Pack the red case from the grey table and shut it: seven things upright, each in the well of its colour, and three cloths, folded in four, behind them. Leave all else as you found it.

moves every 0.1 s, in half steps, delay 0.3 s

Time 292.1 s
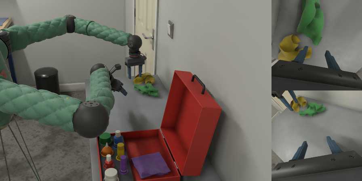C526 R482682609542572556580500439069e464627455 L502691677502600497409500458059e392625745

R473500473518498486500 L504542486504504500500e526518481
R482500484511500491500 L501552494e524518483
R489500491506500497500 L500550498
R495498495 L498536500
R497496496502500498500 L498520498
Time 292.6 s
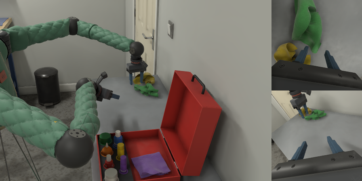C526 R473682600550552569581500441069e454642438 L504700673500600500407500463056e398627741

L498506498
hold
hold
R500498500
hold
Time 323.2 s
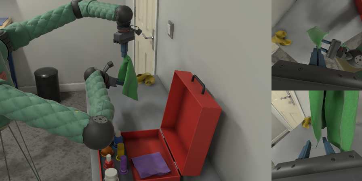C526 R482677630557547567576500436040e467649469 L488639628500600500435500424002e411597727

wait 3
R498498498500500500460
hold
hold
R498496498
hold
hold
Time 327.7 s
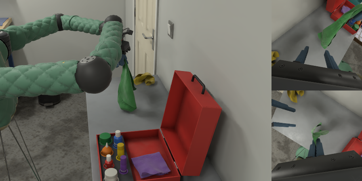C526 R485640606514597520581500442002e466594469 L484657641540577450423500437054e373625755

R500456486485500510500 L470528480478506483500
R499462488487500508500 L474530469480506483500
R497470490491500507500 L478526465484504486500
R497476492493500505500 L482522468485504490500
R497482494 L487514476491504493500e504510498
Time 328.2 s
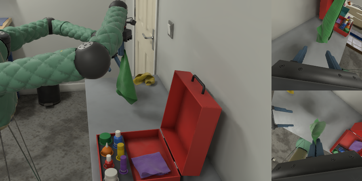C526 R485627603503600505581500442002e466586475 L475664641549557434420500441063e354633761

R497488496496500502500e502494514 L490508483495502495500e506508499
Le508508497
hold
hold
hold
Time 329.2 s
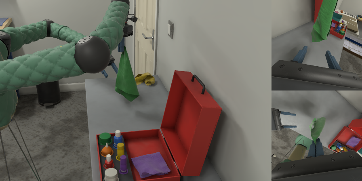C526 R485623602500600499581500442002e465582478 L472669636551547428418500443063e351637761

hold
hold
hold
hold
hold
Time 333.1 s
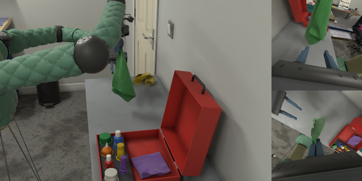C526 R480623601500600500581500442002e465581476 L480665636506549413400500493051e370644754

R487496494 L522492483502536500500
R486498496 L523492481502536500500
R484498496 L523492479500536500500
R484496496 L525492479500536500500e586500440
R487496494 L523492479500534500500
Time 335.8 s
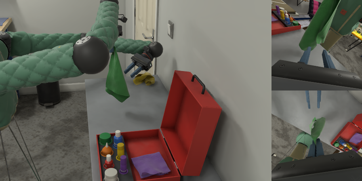C526 R473623600500600500581500442002e464581475 L492662621431542441430483570039e421646718

L475506477501500506500
L472508478
L470510478e500512496
L470510478e500506498
L472508478e503510494
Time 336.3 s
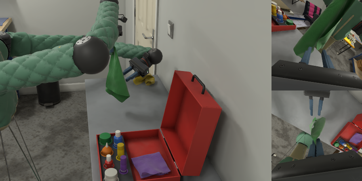C526 R473623600500600500581500442002e464580475 L486664614424534445436470570035e422649715

L478506483
L487504488
L495500495500500500497
L496496498
hold
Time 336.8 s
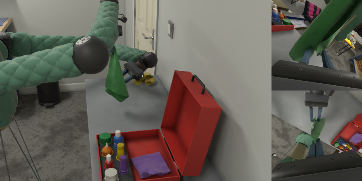C526 R473623600500600500581500442002e464581475 L479667610424534445436470570035e421651717

hold
hold
hold
hold
L498498498500500500503
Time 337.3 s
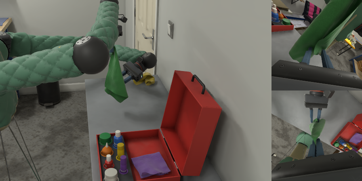C526 R473623600500600500581500442002e464581475 L479667609424534445436470570032e420651717

hold
L498498498500500500490
L498496498500500500465
hold
hold
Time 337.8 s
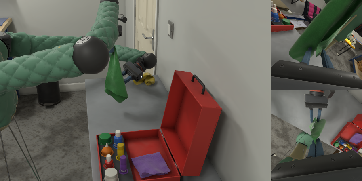C526 R473623600500600500581500442002e464581475 L479667609424534445436470570035e420651717

hold
hold
hold
hold
hold
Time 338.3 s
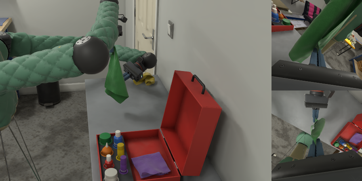C526 R473623600500600500581500442002e464581475 L479667609424534445436470570002e420651717

hold
hold
hold
hold
L498496500500500498500
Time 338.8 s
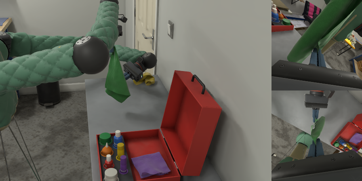C526 R473623600500600500581500442002e464581475 L479667609424534445436470570002e421651717

R500498496 L500496502500500496500
R503498494502498498500 L501494506501498492500
R505500493 L503492510499498488500
R507500491e503510494 L504490515498496484500
R509502491502500498500e503510494 L506490519498496482500
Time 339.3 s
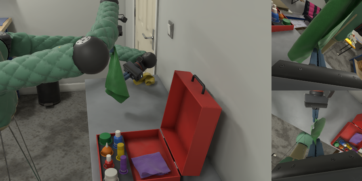C526 R473623599500600500581500442002e464581475 L479667610424535445435471570002e420651717

R513502490504500499500e501512490 L509486525499494478500
R516504486504498499500e503520490 L511484528497494473500
R518504484504498498500 L512482530500492470500
R520506482502498496500 L514480530502490470500
R523508481502498496500 L515478528505488472500e483478520
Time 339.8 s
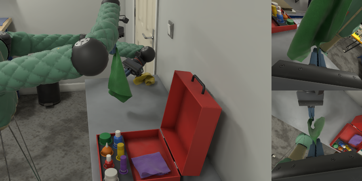C526 R476624598501600502582500443002e463581472 L481665614432545442429482568002e417648722

R523508481502498498500 L515480522511486479500e488472517
R527510479504498498500 L516478520516482482500
R527512479 L516478518520480484500
R527512477502498498500 L516476518522478487500
R527512477502498496500 L516476518522478487500
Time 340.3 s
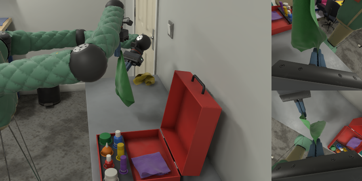C526 R482626594503600504583500444002e463585467 L485661622451561438421498561002e410642730

R527512477504498497500 L516476516522478487500
R527512479 L516476518524478489500
R527514479502498498500 L516476516524478489500
R531516480502498498500e501518490 L516476514524478489500e504460497
R531518478502496498500 L515478508523478491500
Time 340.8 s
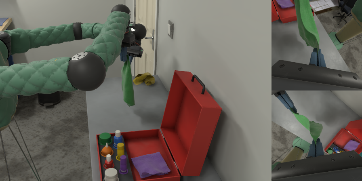C526 R489630588505600507584500445002e462589461 L490655628471578444410499544002e406633734

R533520480 L513480506525478493500
R533526480502498498500 L514482502527478495500
R533526480502498498500 L514482500527478495500
R533524480502498498500 L514482500525480495500
R530522484502498498500 L512482501523482497500
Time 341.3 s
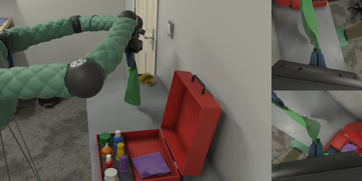C526 R498635583506599509585500447002e461593457 L494650631488590458403499525002e406622735

R526520487502498498500 L508484501521484496500
R522516489502498498500 L506486499519486496500
R515512490 L504488499514490498500e521478478
R511510491 L504488500510492499500
R507506495 L502492500508494499500
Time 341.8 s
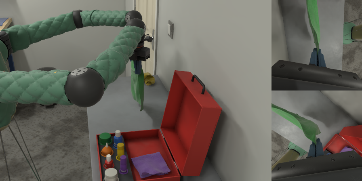C526 R506642579506599511586500449002e461599454 L498647632497597477400499508002e409613731

R502502496 L500496500504496499500
R500498498
hold
hold
hold
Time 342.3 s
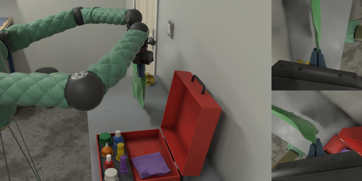C526 R510645577507599512586500449002e461601453 L500645632500599486400500501002e411608729

hold
R498498500502498500500
hold
L498496500
hold
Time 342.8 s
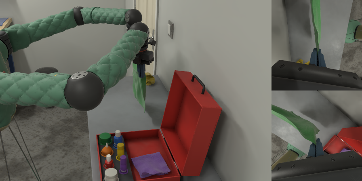C526 R510645577507599512586500449002e461601453 L500645632500599486400500501002e411608729

hold
hold
hold
hold
hold
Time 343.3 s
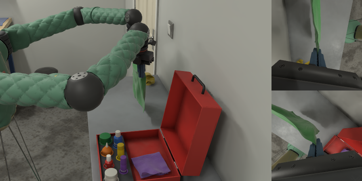C526 R510645577507599512586501450002e461601453 L500645632500599486400500501002e411608729

R492496499 L492498499
R486498498498498500500 L488498499502498500500
R478500495 L478500497
R470500494498496502500e502502502 L470500494502498500500
R459502491498494502500e498502496 L458502495504498500500
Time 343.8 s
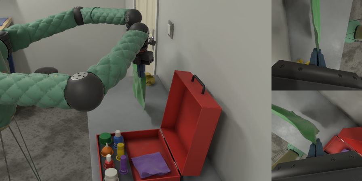C526 R509645577507599512586500450002e461601453 L499645632500599486400500501002e411608729

R449504490496492501500e499502496 L448504494506498501500
R439506489494492503500e498504496 L440506493506496501500
R433506490494492503500 L434506492506496501500
R429506487494490503500 L431508492506496501500
R429506487496490503500 L431506492506496501500e487498510
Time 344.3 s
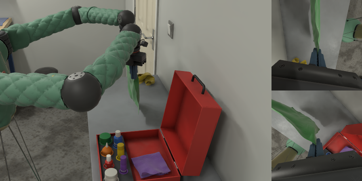C526 R500647576505599509589500454002e460600450 L489647631500599490400500499002e408608732

R429506487496490503500 L429506491506496501500e487498510
R429508487494490503500 L429506491506496501500e489502509
R427508487494490503500 L429508491506496501500e489502509
R431508488494490503500 L431508492506496503500e494500503
R447510489496492503500 L446510493506496503500
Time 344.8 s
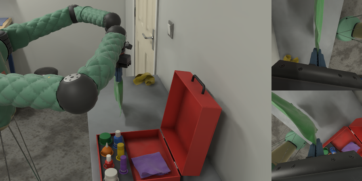C526 R481649573502600505592500462002e458600446 L471649629501600495400500495002e402607736

R468516494496496502500 L470516496504496500500
R500526498 L500526500
R524534503500502502500 L524534503
R535538506500504502500 L535538506
R537538507500504500500e512520516 L537538507
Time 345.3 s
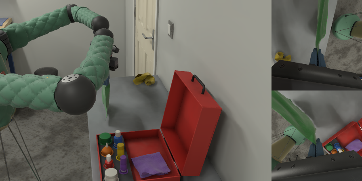C526 R468653570500600500595500468002e457600445 L458653628500600500400500492002e399606739

R537536507500504498500 L537536507
R536534504500504498500 L538534505
R536536504500504498500 L538536505
R539536507500504498500 L538536505e522514483
R539536507500504500500 L537536507e522516483
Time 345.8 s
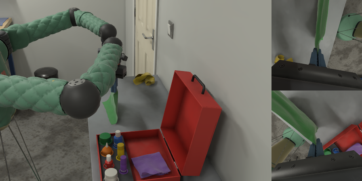C526 R478663572499600500593500464002e459604447 L468663630500600499400500491002e402612737

R538536505500506500500 L537534507
R537534507 L539536507
R537536507502504498500 L538534505
R535534506502504496500 L534532504502500496500
R528532503501504494500 L528532503503500492500
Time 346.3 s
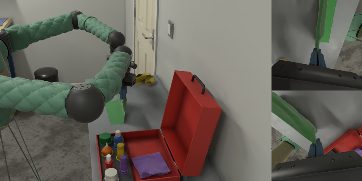C526 R489674574499600499592500460002e462610451 L479674631500600499400500491002e405616735

R510524501502500484500 L510524501502500484500
R492520497503498474500e497504494 L492520499503500474500
R480516496506496468500 L482516498506500468500e482510516
R478514495506496466500 L480514496506500468500e487506510
R480514496504496466500 L480514496506500468500
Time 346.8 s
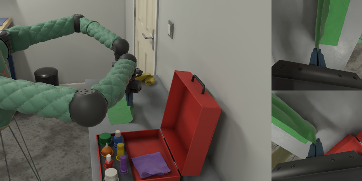C526 R496683575507600501591494459002e463615453 L486683633507600501401508492002e408620733

R480520496504494468500 L480520496506500468500
R478522495504494468500 L476524495506500468500
R474524495504494470500 L474522495506500470500
R472524495501494472500 L472522495505500472500
R472526495501494474500 L472526495503500474500
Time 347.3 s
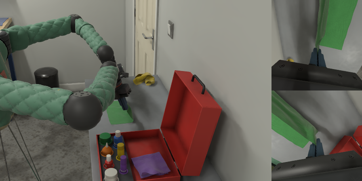C526 R491688574536593506587469462002e460615448 L481688632536593506407536493002e402623738

R476520497501496478500 L477522493503500476500
R478518495500496480500 L478520495504500480500
R484512496502498486500 L484512496504500486500
R490508497501498492500 L490506497501500492500
L494500499500500496500
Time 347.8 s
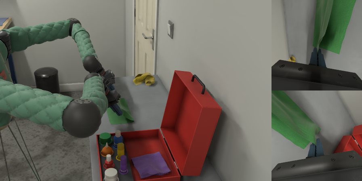C526 R484694573556582509579450465002e460620446 L475694631557582509418557495002e398629741

L498498500
hold
hold
R498498500500500498500
hold
R496500500498498498500 L494500499500498498500
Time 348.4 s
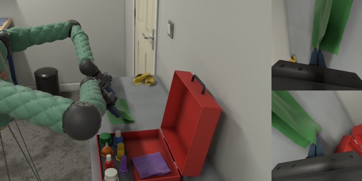C526 R483696573560579510577446466002e460622445 L473696630561579510421561495002e397632741

R496502500499494494500 L490502499501498494500e505506495
R494508501497490490500 L484508498501494490500e507510495
R494512501496486485500 L480512498502492486500
R492514501494484481500 L478514499502490482500
R490518503494482479500 L476518499502490482500
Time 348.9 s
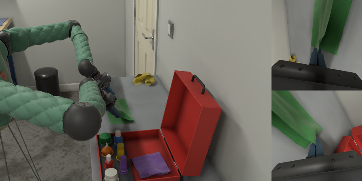C526 R483697573563577512576443468002e460623446 L472697630563577511423563494002e397632741

R488518501492482481500 L476518497502492484500
R486516498492486485500 L482516496500494486500
R488510497493490489500 L486512496499496490500
R490506499495494491500 L490506499499498492500
R494502499 L494502497
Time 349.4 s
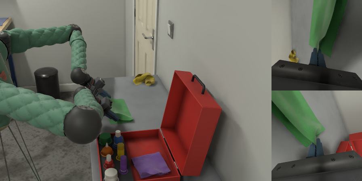C526 R481702574572567517570430483002e460626446 L466702630572568517433574489002e398639740

hold
hold
hold
L498496500
R498494498500500500513 L498494500500500500513
R496490498 L496490500
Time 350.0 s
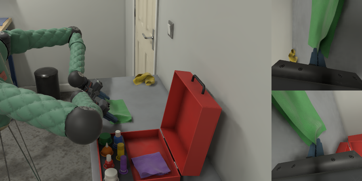C526 R479703574574564518567427487002e461627447 L465704630574564518437576488002e397643740

R490486497500500500515 L490486497500500500518
R482482496 L483482494
R474480495 L475480493
R471478492 L469478492
R471476492 L470476494
R474478495501502504500 L474476497500498504500e502488500
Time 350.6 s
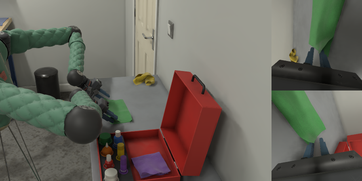C526 R477701573574565518567427487020e460626446 L463701629574565518437576488020e397642740

R482480500503508510500 L483478506497496508500e496482503
R492480503506514517500 L492478513494492513500e491478509
R499476508507518521500 L499478522492490517500
R501478510509520523500 L501478524492490519500
R499476512509520523500 L501476524491490521500
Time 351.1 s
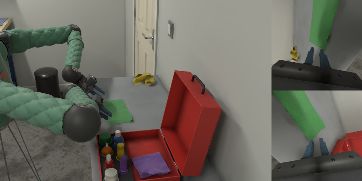C526 R471696572572567517569429485020e460624446 L457696629572567518435574486020e397639741

R499476512511520526500 L501474524491488521500
R501474510511520526500 L499476524493488521500
R501476508509518523500 L499476522494490519500
R501478510509518523500 L503476523492488519500
R500480514509520523500 L505476525490486519500
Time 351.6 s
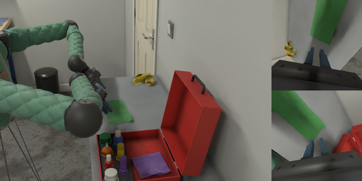C526 R471691575559580512578447467020e461621447 L458690636558580519425561474020e392633745

R502482516508522521506 L509480525490484517505
R502484520506524519500 L515482528490482517500
R503488523504526519512 L520482531490480515510
R505492527504528519500 L524482531490478513500
R507494529504528517507 L528484532491476511505
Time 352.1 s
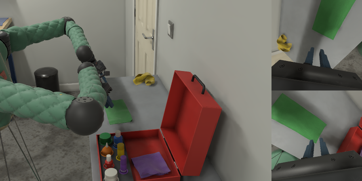C526 R472686578543590509579467449020e462620450 L459685642540590518419544461020e387629748

R507496529504528515500 L528486532489476511500
R507496529502528516507 L530484534488474513506e502494498
R507496529502528516500 L530484532489476511500
R507494529502528516506 L531484530489476511505
R507496529504528517500 L530488532489474511500
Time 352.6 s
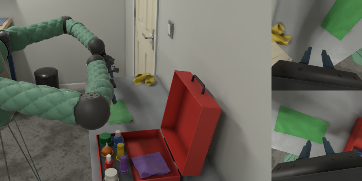C526 R474684586530595503568481429039e466621459 L466682651525596515425529441035e385627749

R506494531504528515507 L530484532489474511506
R507494529502528514500 L531484530491476511500
R505494529502528514506e512510538 L531484530491476511504
R505494529502526514500 L529486528491476511500
R505494525503522512504 L525486523491480509503e513498494
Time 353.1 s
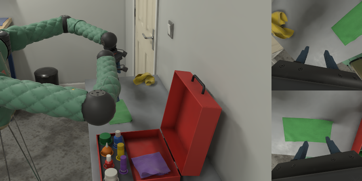C526 R476683594515599500549492413059e470624468 L474679660512599509438514423052e384626749

R504494519503518510500 L520486519493484507500
R500496514503514508500 L512488514495488505500
R501498508501510506500 L507494507496492503500
R500498504 L505496505
L500496500500498500500
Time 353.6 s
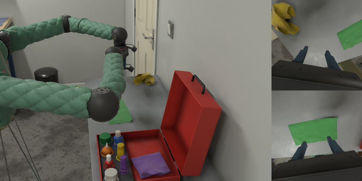C526 R478683602503600499530499405069e472625476 L482676667502600502453502411059e385625749

R498496498
hold
hold
hold
R498506500
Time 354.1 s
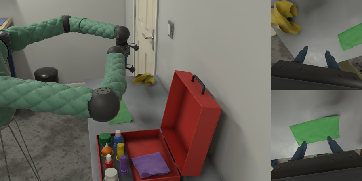C526 R478683603500600500525500403069e472626477 L483675669500600500457500410059e385626749

R498516500
R498532500
R498546500
R498556502
R498554502
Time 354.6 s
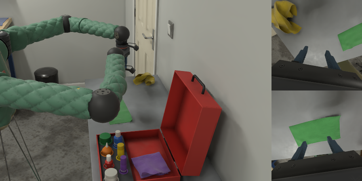C526 R478685603500600500525500403069e472627477 L483675669500600500457500410059e385626749

R496546501
R496534500
R498526498
R498524498
R498526498
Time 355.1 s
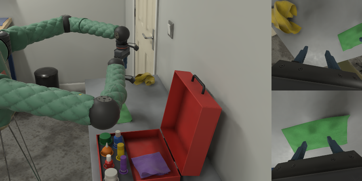C526 R478699604500600500525500403069e472635478 L483675669500600500457500410059e385626749

R498524498
R498520498
R498516498
hold
R498504498
